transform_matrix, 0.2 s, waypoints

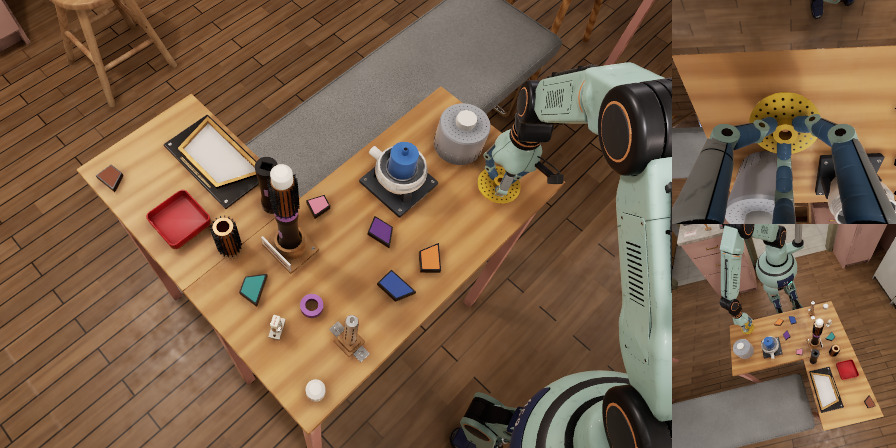R 296 -429 63, 1 1 -100, 75 66 1, 21, tips 0 -17 146, 17 9 146, -16 10 146. Base. Camera 299 296 1084, 21 -40 -89, -87 -50 2
matrix: -0.656 0.755 0.010 0.296 0.755 0.656 0.008 -0.429 -0.001 0.012 -1.000 0.063; gripper: 0.021; thumb: 0.000 -0.017 0.146; index: 0.017 0.009 0.146; middle: -0.016 0.010 0.146
base: 0.000 0.000 0.000

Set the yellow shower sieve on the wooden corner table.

matrix: -0.636 0.772 0.006 0.288 0.772 0.636 -0.001 -0.431 -0.004 0.004 -1.000 0.031; gripper: 0.006; thumb: 0.000 -0.005 0.140; index: 0.002 0.002 0.139; middle: 0.000 0.000 0.137
